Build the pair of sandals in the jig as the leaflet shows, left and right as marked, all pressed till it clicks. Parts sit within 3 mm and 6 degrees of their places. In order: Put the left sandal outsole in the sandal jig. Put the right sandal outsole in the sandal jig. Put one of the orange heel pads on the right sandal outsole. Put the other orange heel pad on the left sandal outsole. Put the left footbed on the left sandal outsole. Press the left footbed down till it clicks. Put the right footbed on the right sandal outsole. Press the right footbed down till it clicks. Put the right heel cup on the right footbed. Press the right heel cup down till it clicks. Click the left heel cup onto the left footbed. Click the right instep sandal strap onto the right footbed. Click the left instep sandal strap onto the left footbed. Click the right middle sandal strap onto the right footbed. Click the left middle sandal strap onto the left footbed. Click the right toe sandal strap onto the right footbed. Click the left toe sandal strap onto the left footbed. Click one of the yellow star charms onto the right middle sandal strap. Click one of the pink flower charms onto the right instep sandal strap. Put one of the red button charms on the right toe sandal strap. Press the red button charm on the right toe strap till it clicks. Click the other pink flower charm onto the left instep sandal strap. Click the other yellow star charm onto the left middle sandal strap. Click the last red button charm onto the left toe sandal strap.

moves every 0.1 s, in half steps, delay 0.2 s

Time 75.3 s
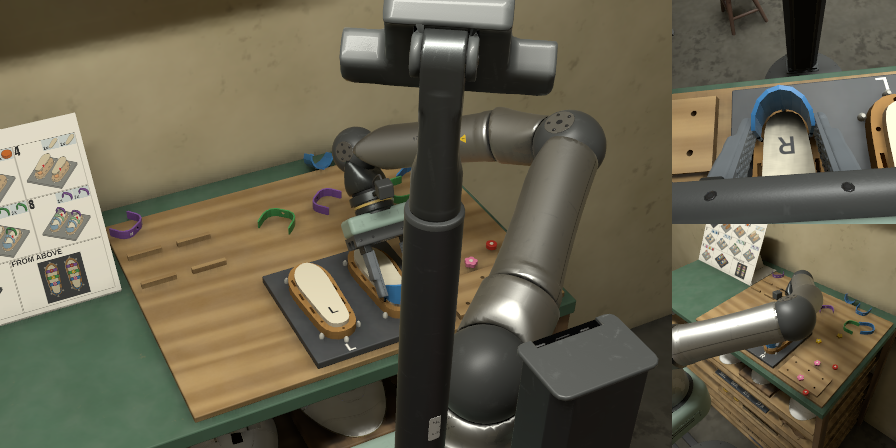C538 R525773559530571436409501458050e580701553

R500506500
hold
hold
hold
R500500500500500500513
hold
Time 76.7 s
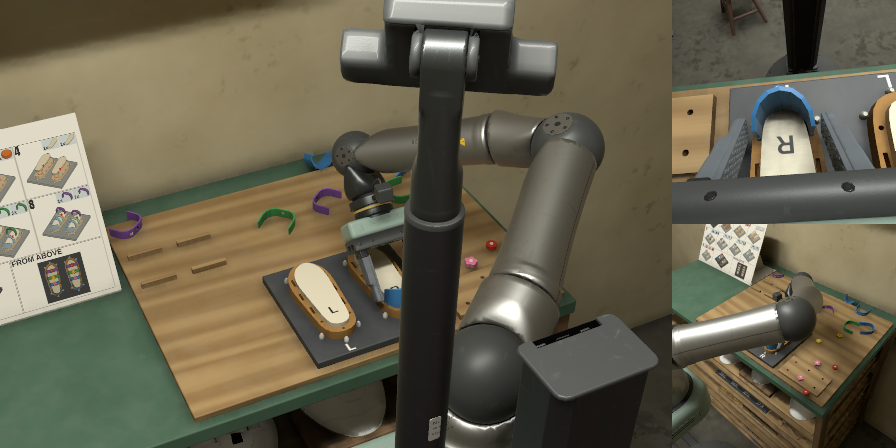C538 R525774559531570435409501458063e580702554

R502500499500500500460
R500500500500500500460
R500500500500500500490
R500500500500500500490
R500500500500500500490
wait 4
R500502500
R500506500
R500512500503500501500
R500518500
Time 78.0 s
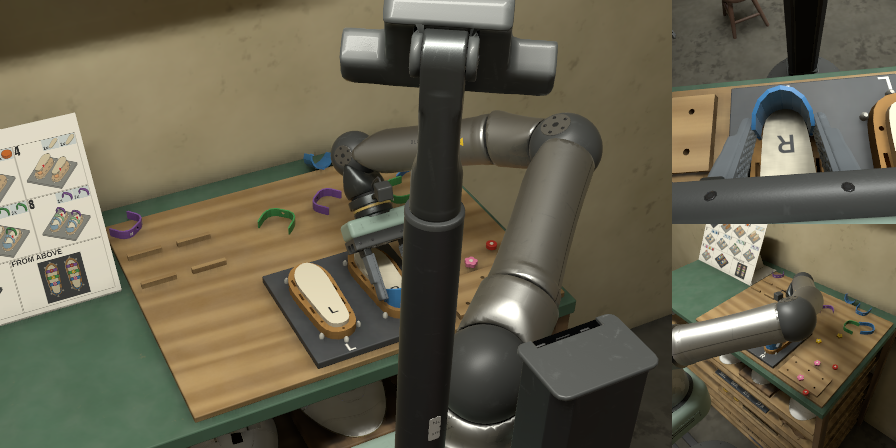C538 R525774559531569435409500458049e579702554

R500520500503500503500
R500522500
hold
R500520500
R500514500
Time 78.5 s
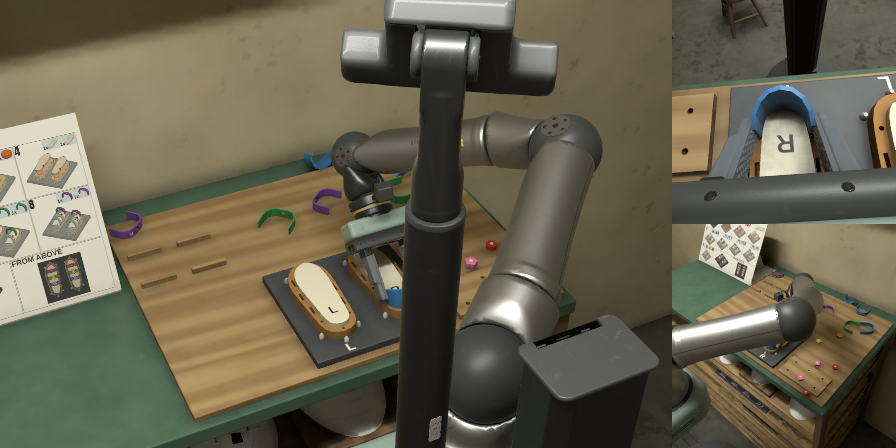C538 R525774559531569435409500457049e579703555

R500506500
R500498500
R500492500
R500490500
hold
hold
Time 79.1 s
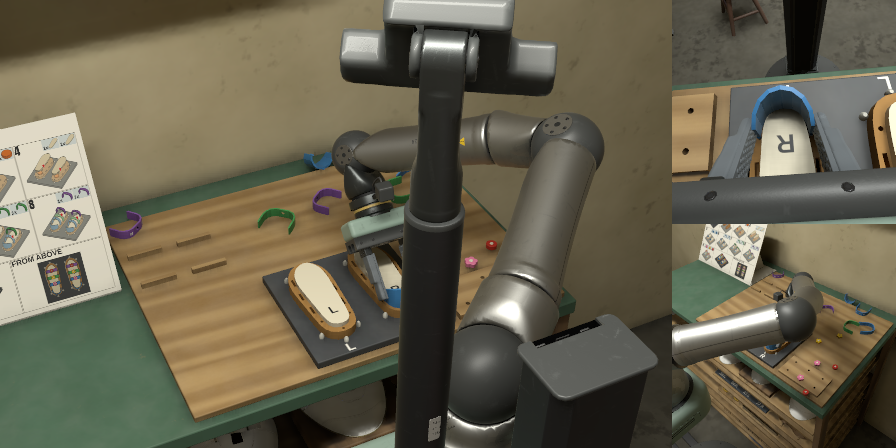C538 R525773559530571436409500458049e580701554

hold
hold
R500508500502498499500
R498514501
hold
R500506500500500500514
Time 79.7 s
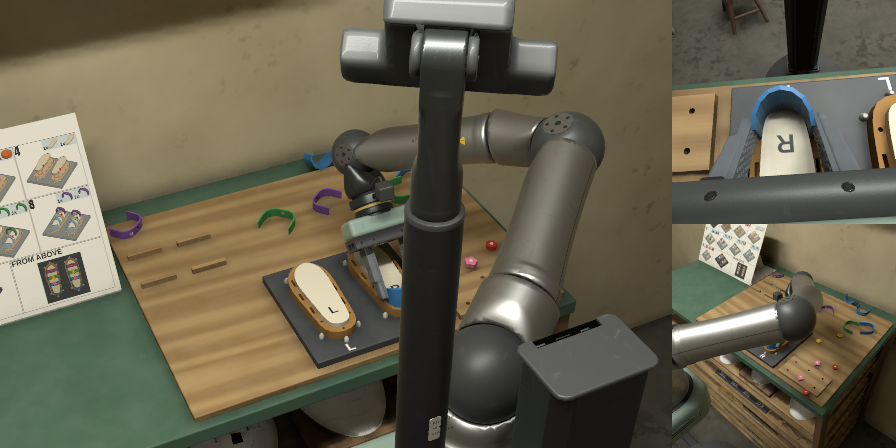C538 R525774559531571436410500457049e580702554

hold
R500502500
hold
hold
hold
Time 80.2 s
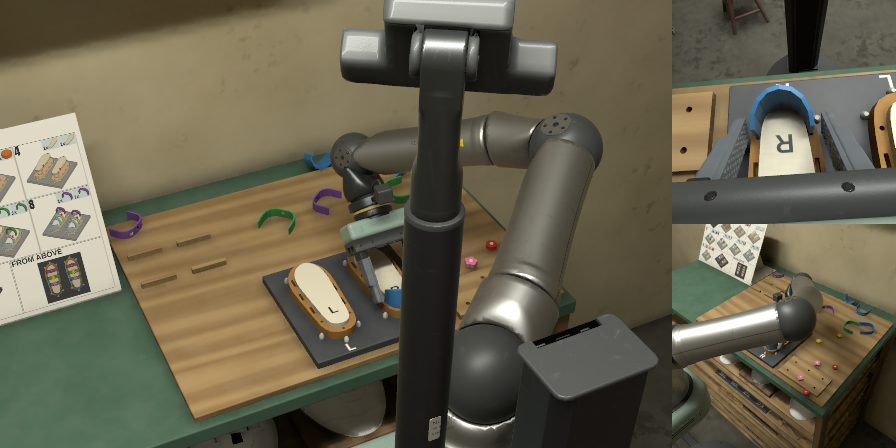C538 R524775559531571436410500457063e580702554

R500478500
R499460503500502500500
R497468510502510499500
R495486526502522499500
R487496550504540499500
R483500571505558496504
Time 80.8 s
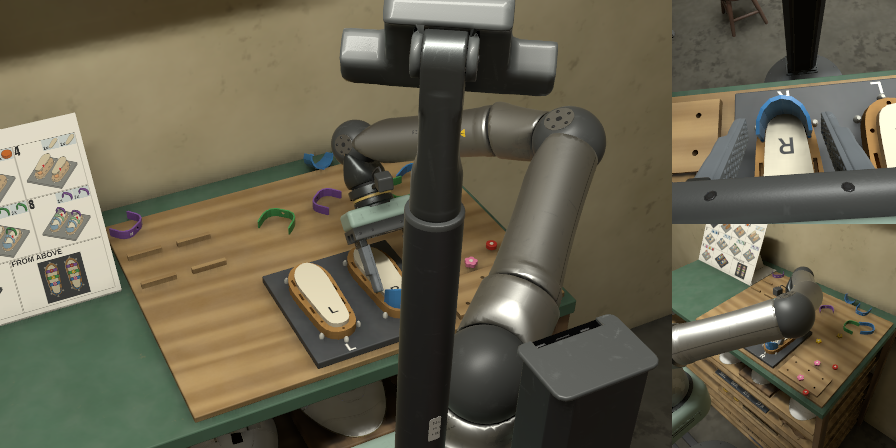C538 R524769561528571435408501462063e580699553

R478500581505570496500
R478500586504574494500
R479500590504574494500
R477502590503576492500
R476502589502576493500e507520502
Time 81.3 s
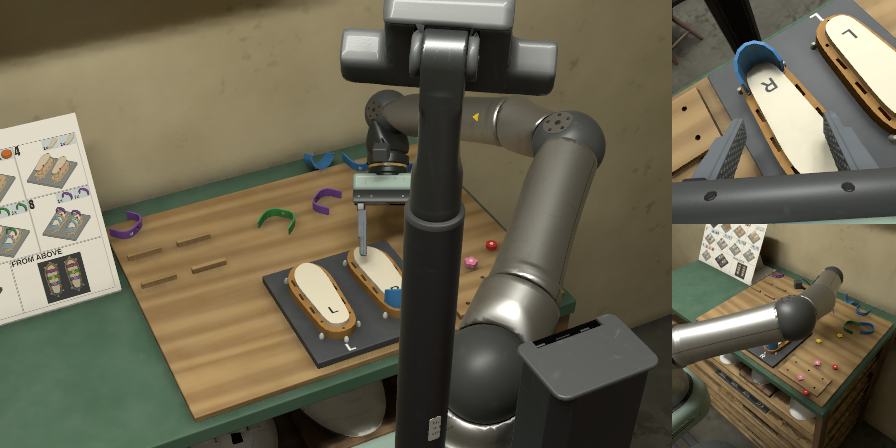C538 R518768582490573433402506520067e580702554

R476500589502574493500e518542502
R479500590500576494500e522552502
R479500590497576493500e515542501
R477500590497576493500e510526498
R475500591497576493500e506516498
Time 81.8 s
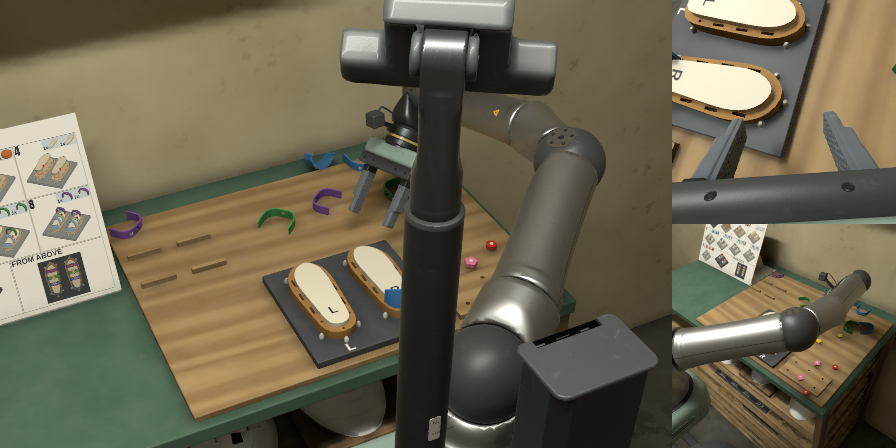C538 R512768606454576454440512579067e583712555

R477500590496576495500e502506499
R477500590494576496500
R477498590494576496500
R475498589495576498500
R475500589493578498500
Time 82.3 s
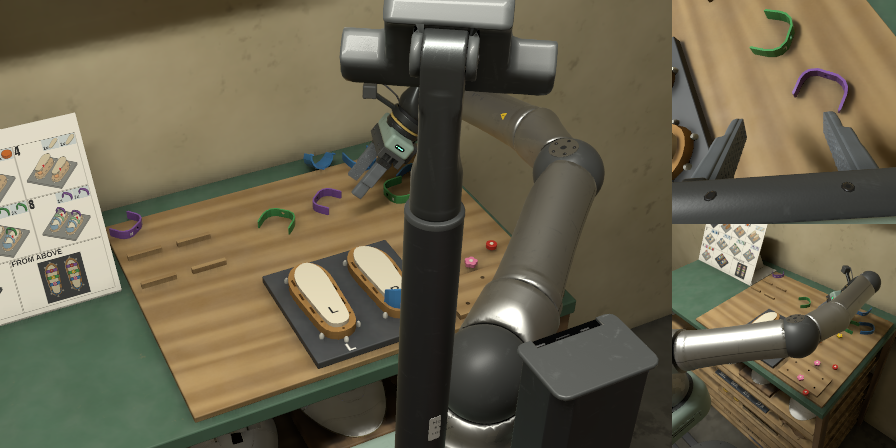C538 R506768631438578489507519598067e581712556

R477500590494578500500
R478498588494574500500
R480498581494568502500
R483500560496552501500
R489498539498534501500
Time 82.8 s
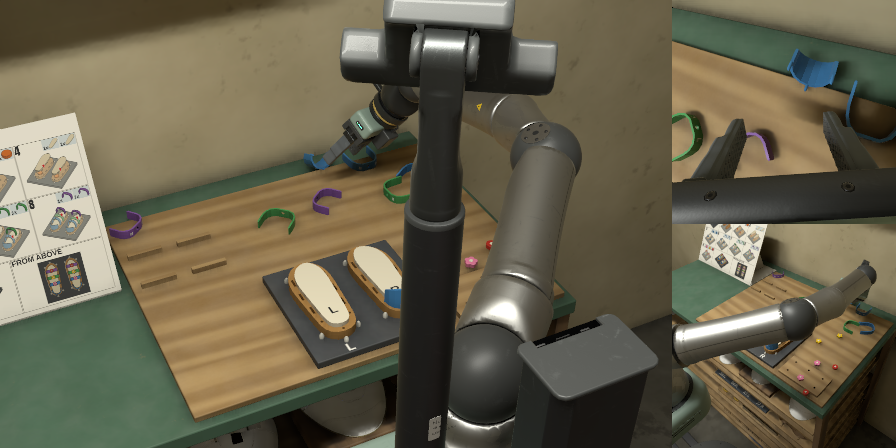C538 R499768655444579526568525568067e569707559

R495498519500516500500
hold
hold
hold
hold
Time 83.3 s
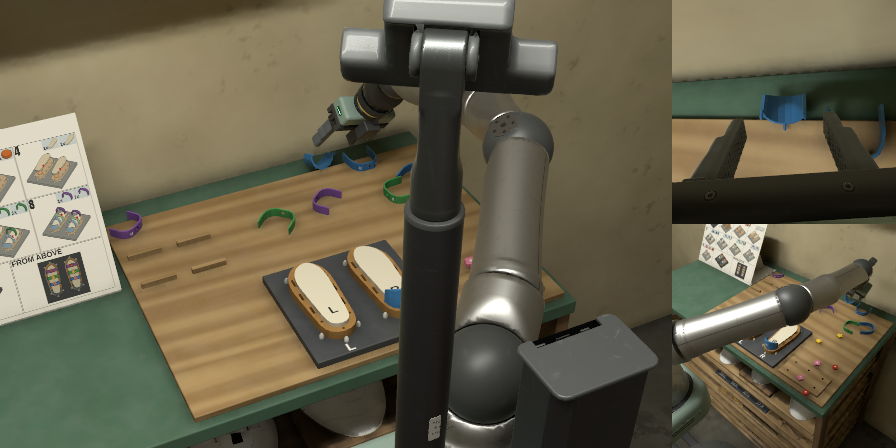C538 R497768662450579536581527552067e564705560

hold
hold
R497502499500502500500
hold
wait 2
R491518505493504494500
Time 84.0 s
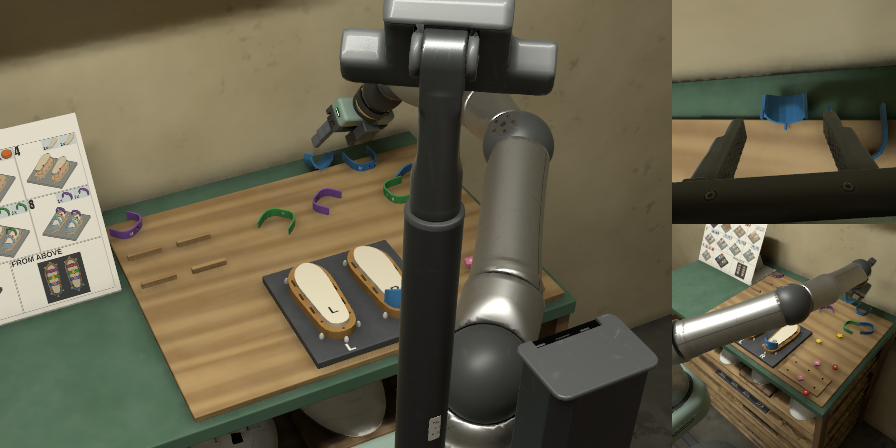C538 R497768662451579537582527551067e564705560

R480536510489508489500
R475540512492506490500
R483534511496504495500
R487528511
R487528510
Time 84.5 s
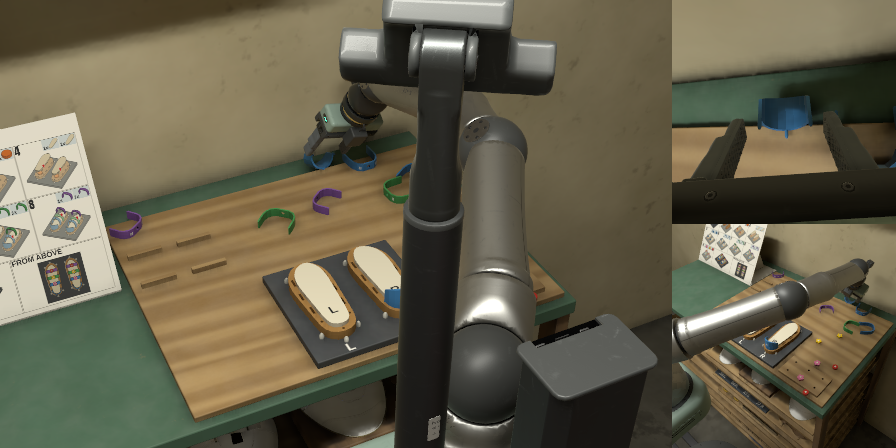C538 R493776664457584534585525546067e554710563

R490520508
R493512505
R497504503
R500502500500500500460
R500500500500500500460
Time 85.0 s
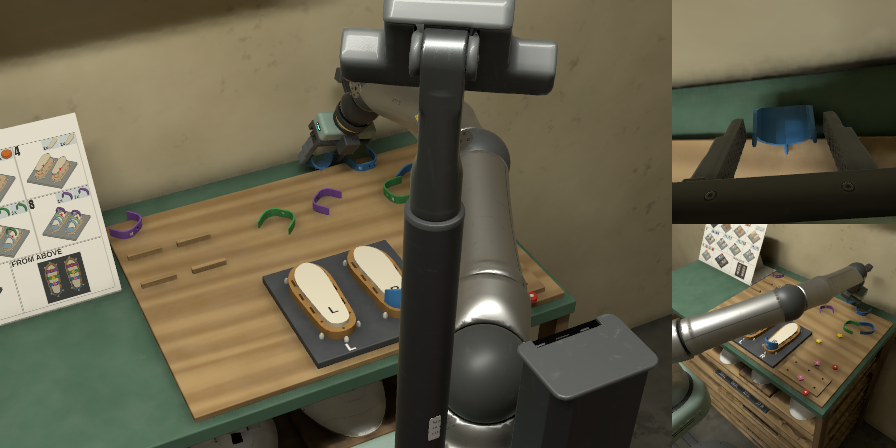C538 R490780666457584534585525546067e550714564

R500500500500500500460
R500500500500500500490
R500500500500500500490
R500500500500500500490
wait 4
R500474500
R501450497500498500500
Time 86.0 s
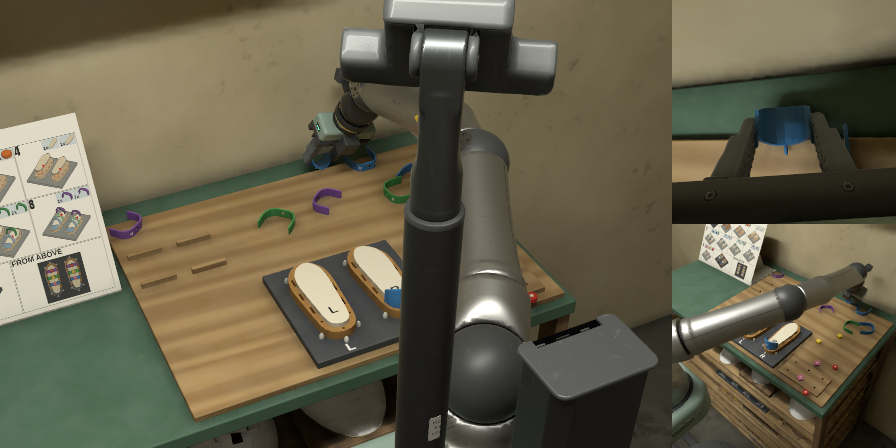C538 R490780666457584534585525546046e550715564

R501448487504492499500
R501464470508484499500
R503480441514468499500
R505492412522452500500e601456467
R504500393526442505500
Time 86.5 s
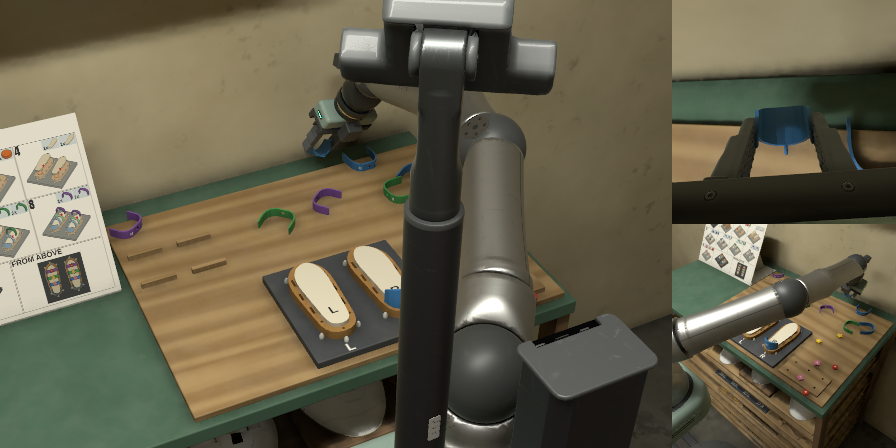C538 R491770659454582534579520558046e560704561

R503502385527440509500
R504502383526438511500
R503502385523440515500
R504512393520444518500
R502522407516452519500
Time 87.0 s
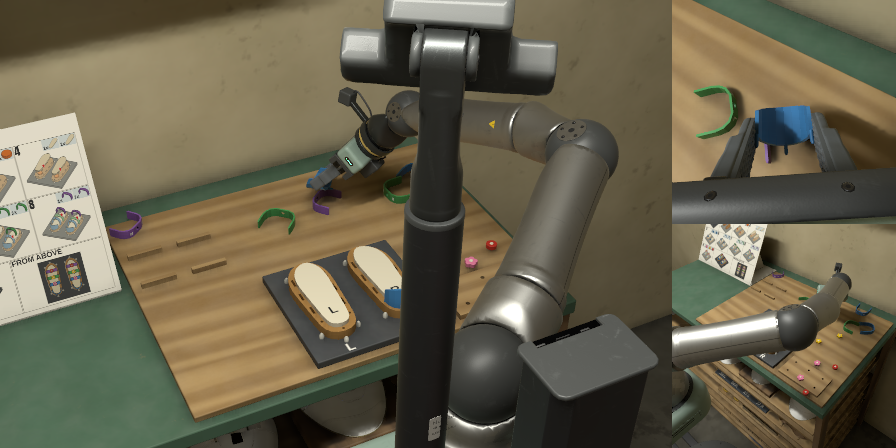C538 R492770628432570521535505594046e590707550

R501530437510466513500
R500536466503482507500
R499532487500492504500
R501522497
hold
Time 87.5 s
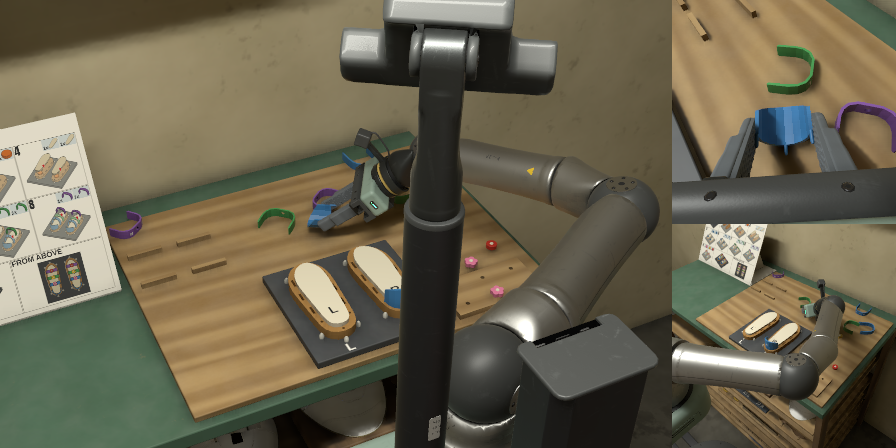C538 R493778613421561507508500600046e601725545

R500504500
hold
hold
R500500500500500500517
hold
hold
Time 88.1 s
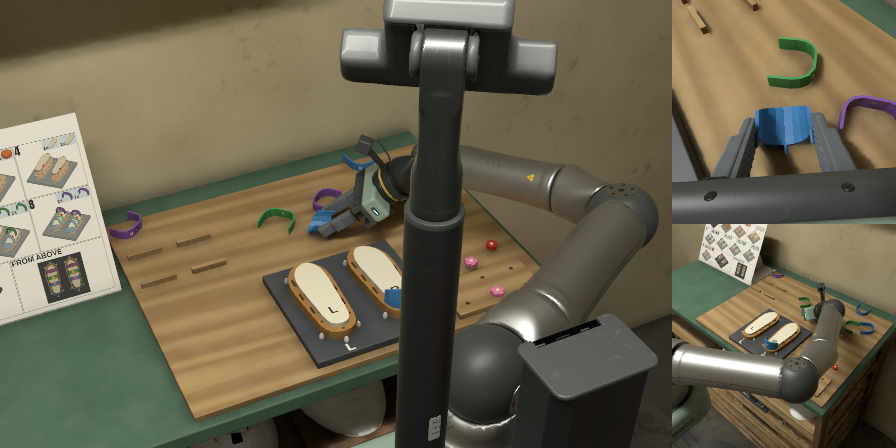C538 R493779613421561507508500600049e601726545

hold
hold
hold
hold
R500478500
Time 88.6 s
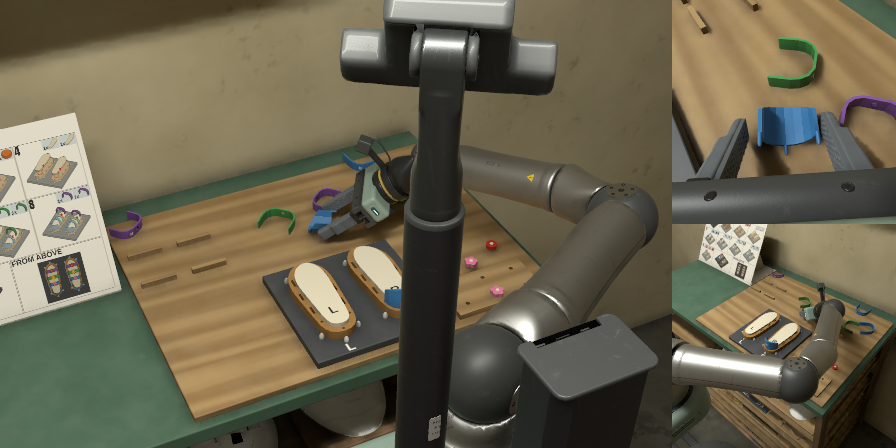C538 R493779613421561507508500600063e601726545

R500458500501500497500
R498464501500500489500e489442504
R494484500498500477500
R489494500495500455500
R487496501492500436504
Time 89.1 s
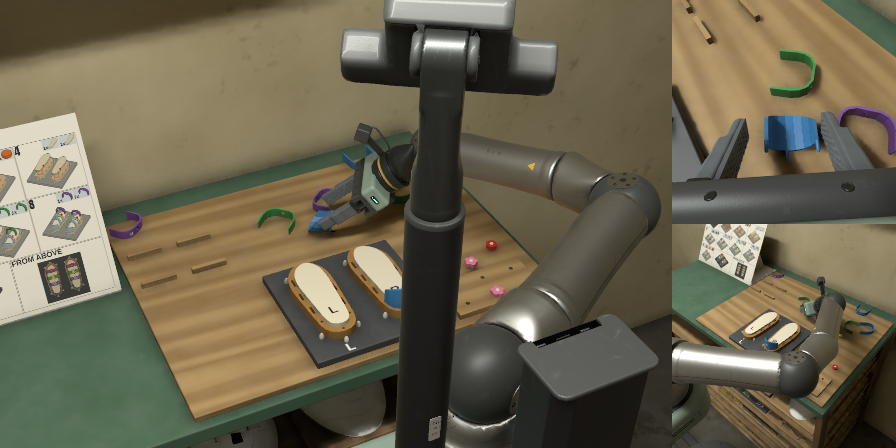C538 R493773613425566507508499600063e598715547

R484492502492500424500
R484492502492500419500
R484490502492500417500
R484492502492500417500
R484492502493500415500
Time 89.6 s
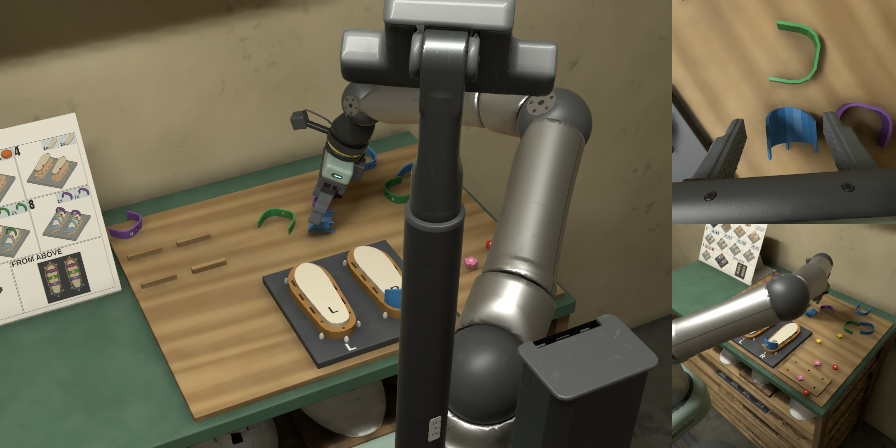C538 R489771614479598502508500600067e560686554

R484492502493500415500
R484494502492500419500
R486494501492500424500
R489496498495500442500
R490498497496500461500
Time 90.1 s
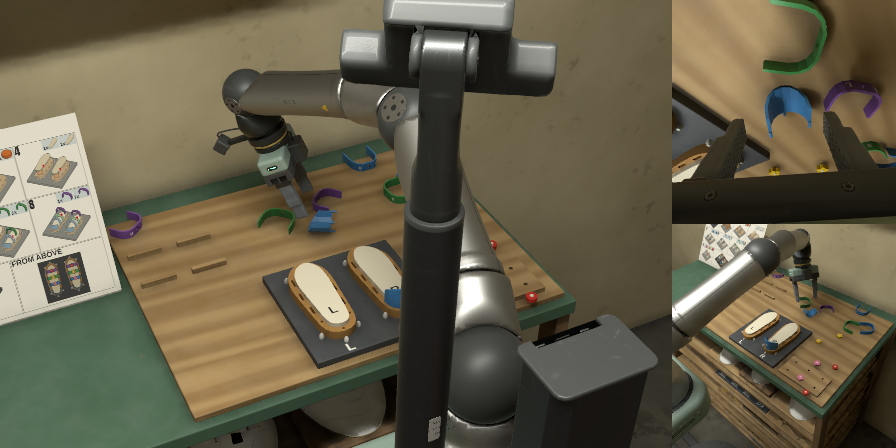C538 R485769614551586496508500600067e513699555

R499500498498500479500
hold
hold
hold
R503504501496500501500
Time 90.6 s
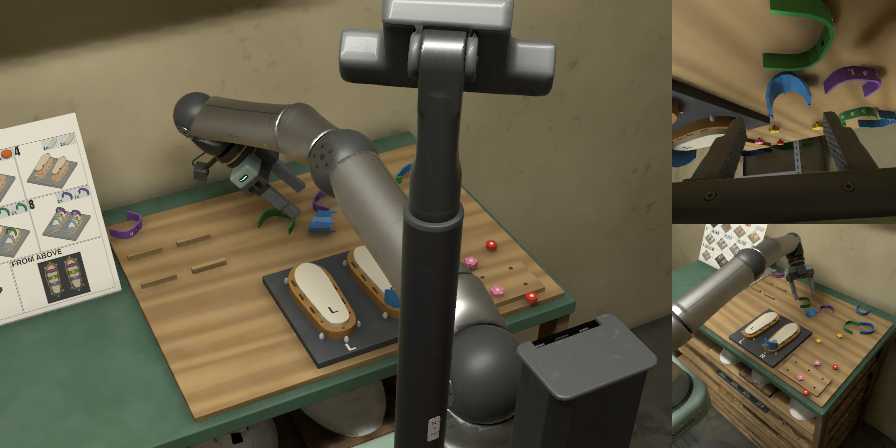C538 R483768614571571494509500600067e503708553

R508506503492500501500
R513512506484500502500
R516518507480500504500
R515514505484500502500
R508508503489500500500
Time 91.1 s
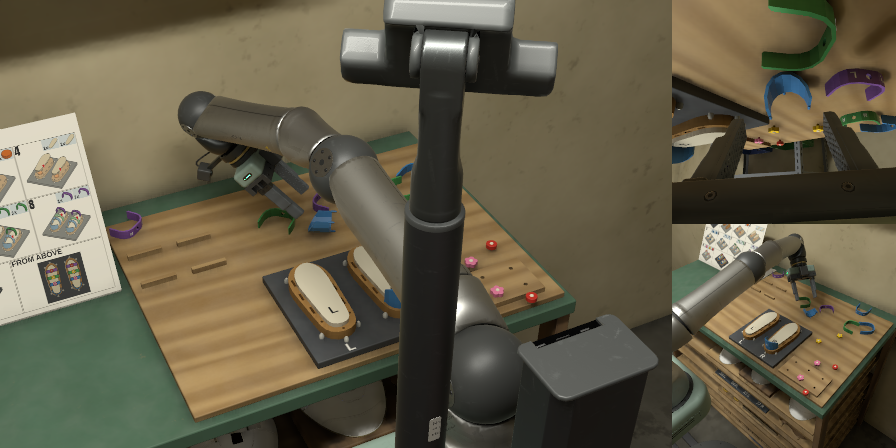C538 R485770615570571488509509599067e501715554

R507508502491500499500
R516514498490502497500e481532495
R517512500491504499500e474536489
R499500503496500501500e476540488
R497498503499496503500
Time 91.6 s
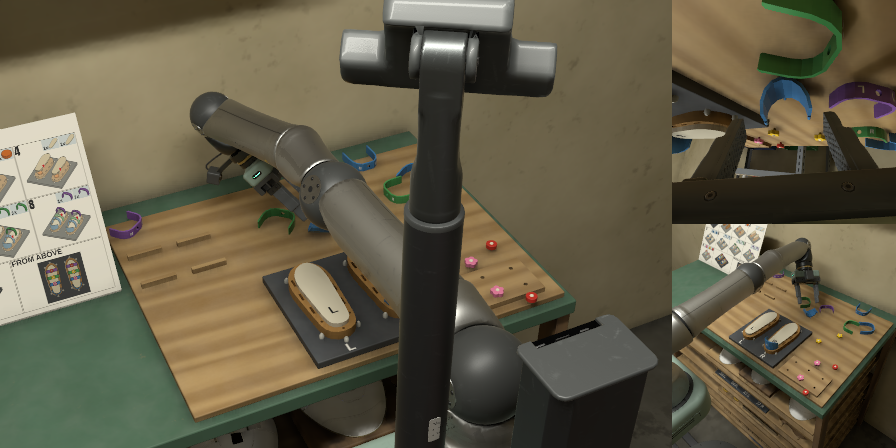C538 R489774615570568479510519598067e496725552

R504506500496498501500
R513508501
R516520496
R521518492e487438490
R521518492e480454486
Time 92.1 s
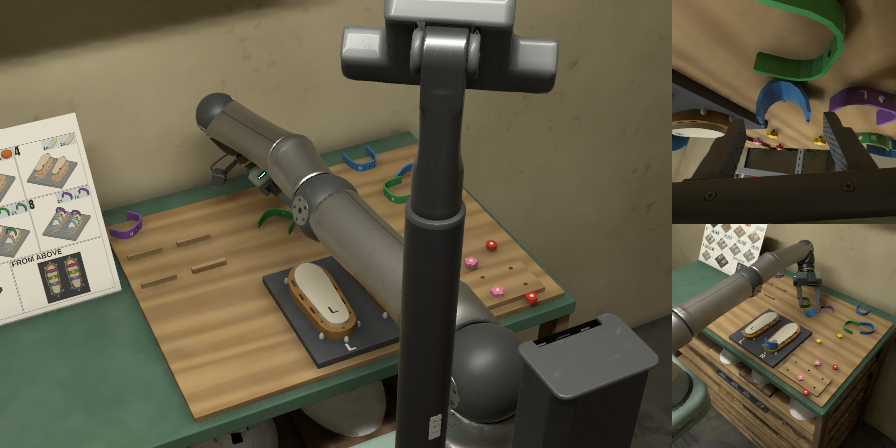C538 R490775616569569478509522597067e498721553

R516512496e490464491
R514506499e507480502
Re508494503
R500500500500500500460
R500498500500500500460
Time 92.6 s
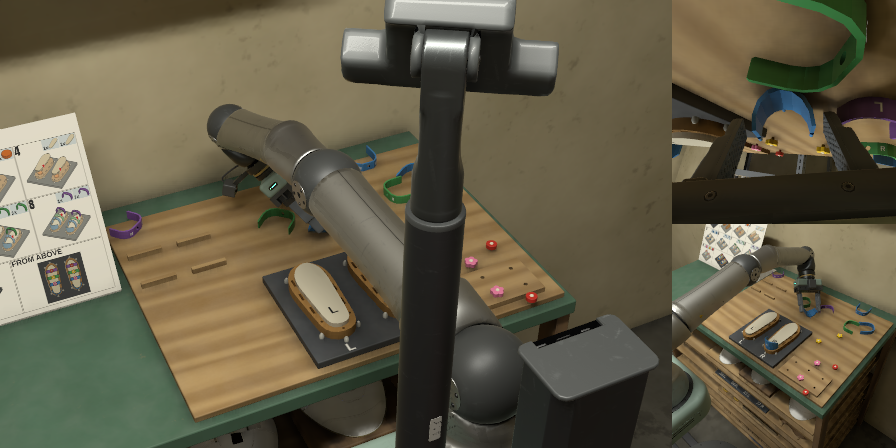C538 R494779614569569478509522597067e497714551

R500500500500500500460
R500500500500500500490
R500500500500500500490
R500500500500500500490
R500500500500500500490
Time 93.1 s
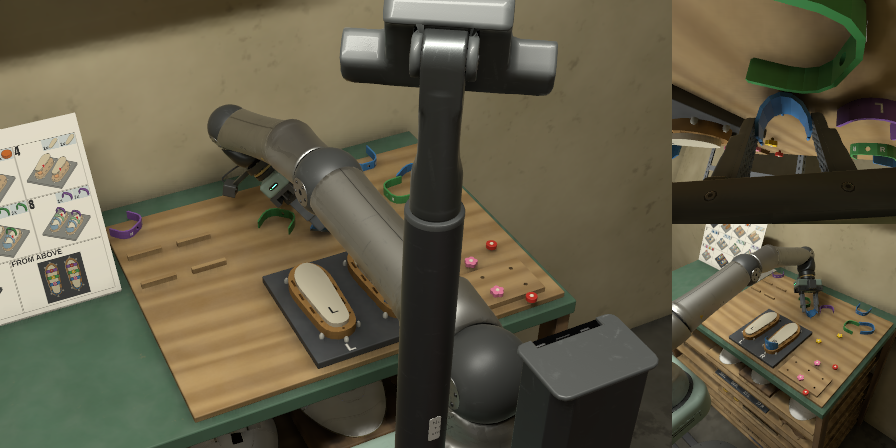C538 R494779614569569478509522597045e497714551

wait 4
R500474500
R499450498500498500500e511462500
R501446491500492506500
R502456484500484511500
R501472470499472520500
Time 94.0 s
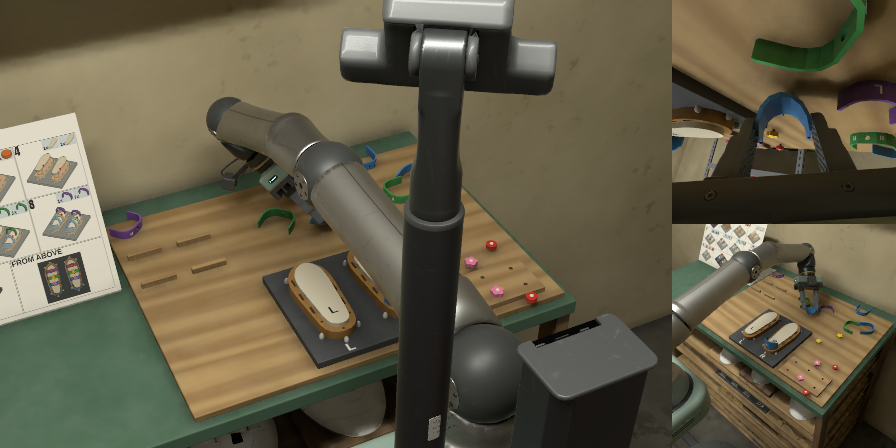C538 R495771614568570480506522597045e499705551

R501488459498464529500
R503492452496458534500
R504494438490448540500
R504494428485440544500
R505492423479438547500e588404444
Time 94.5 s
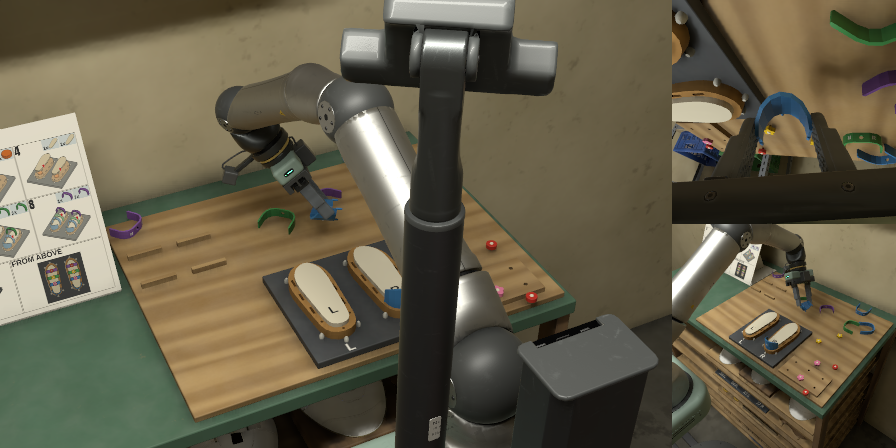C538 R495767604554584498470522593045e512670540

R505492423474438544500
R505492423469440542500
R506494422464440540500
R505496425458440536500e603504511
R505494425456442530500e618534538
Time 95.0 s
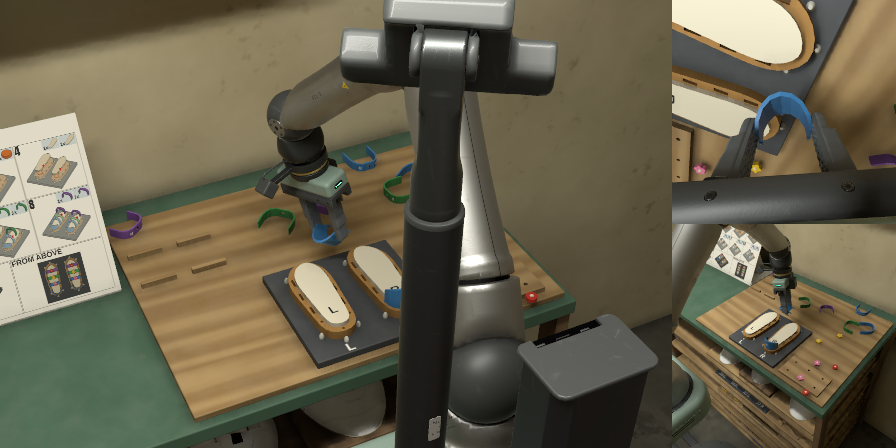C538 R497764583516599497417515554045e536652529

R505494425452444525500e618562555
R505492425450444520500e597584563
R506494427447444512500e564592565
R506498427447446508500e532592565
R506514431451450500500e500584560
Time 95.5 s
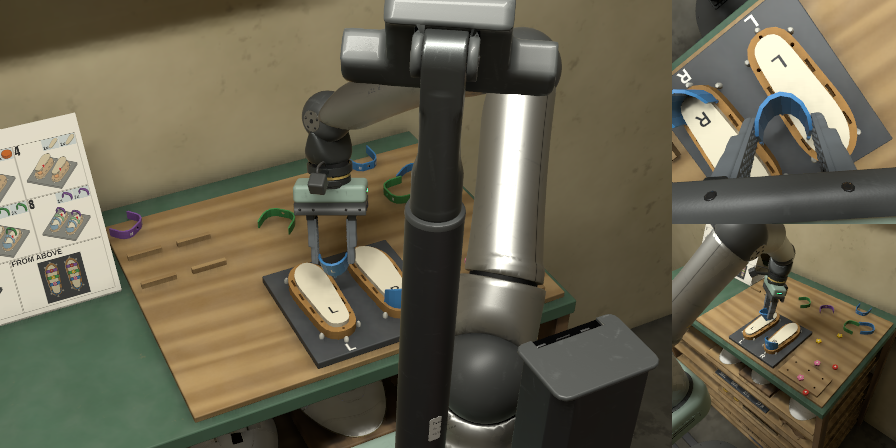C538 R498763562505592461400504498045e562668542

R505530442457458495500e475574552
R502532461471472496500
R502526478484484498500
R501514491
hold
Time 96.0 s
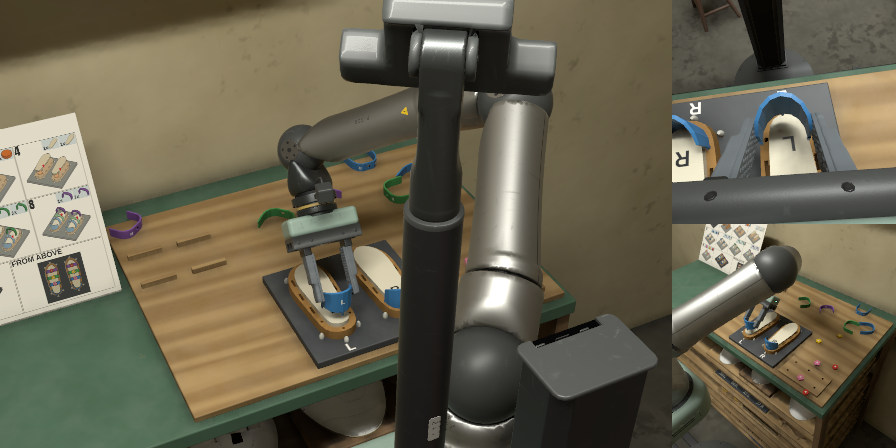C538 R500768548525572436408497461046e559685554

hold
hold
hold
hold
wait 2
R502506499
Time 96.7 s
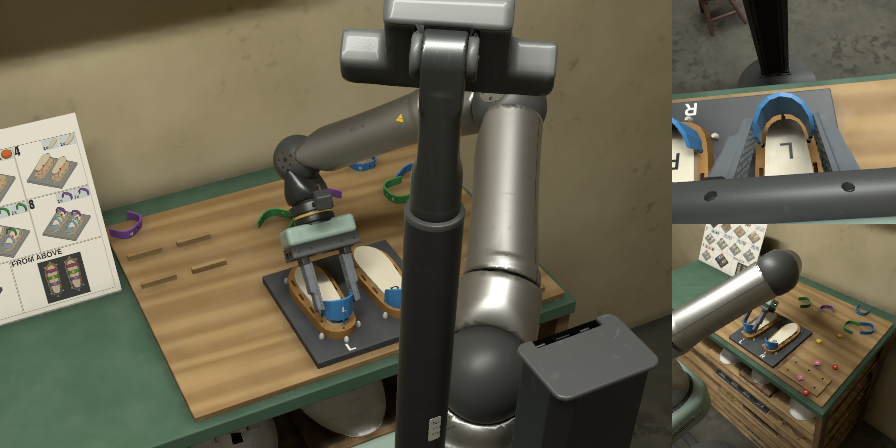C538 R500769547526572435409497460049e558685554

R502512499502500499500
R499514498
R499512498
R500514500
R500516500
R500518500
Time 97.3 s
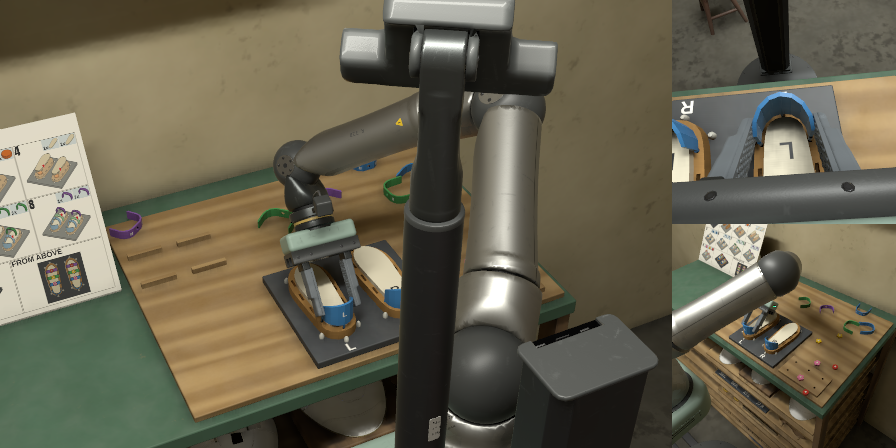C538 R500772547527572436409498460049e558687555

R500518500
R500522500
R500524500
hold
R500520500
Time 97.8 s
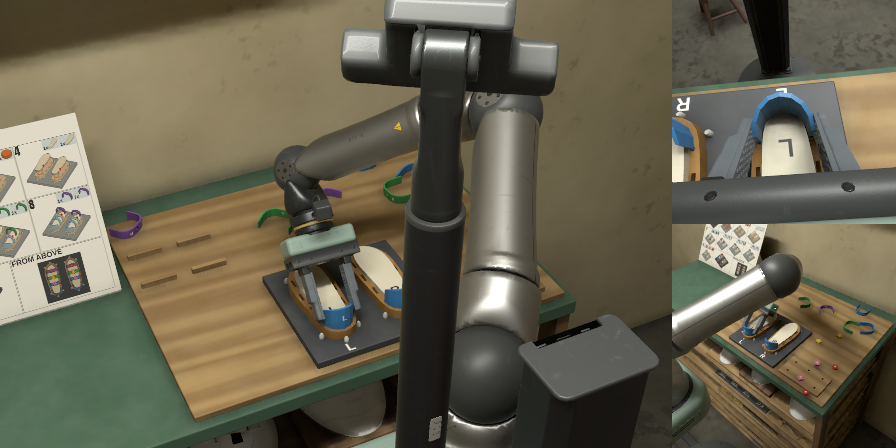C538 R500774547527571435408498460049e557688556

R500512500
R500504500
R500496500
R500490500
R500490500
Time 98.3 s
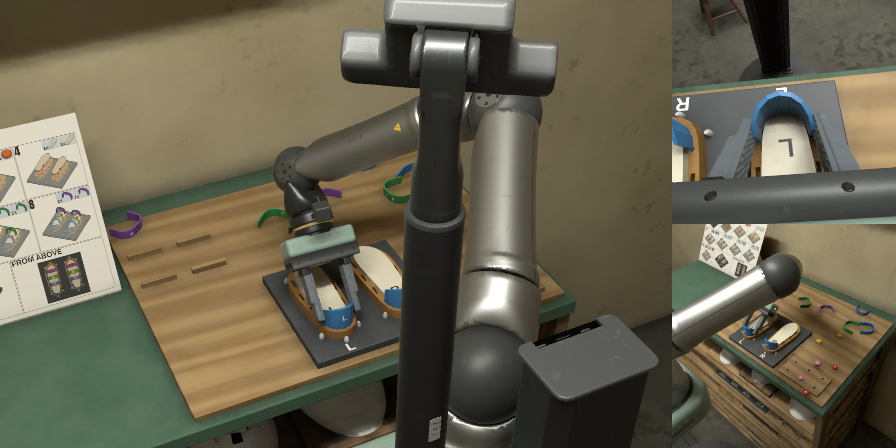C538 R500774547527572436408498460049e558688555

hold
hold
hold
R500506500
R499512498502502499500
R499510498
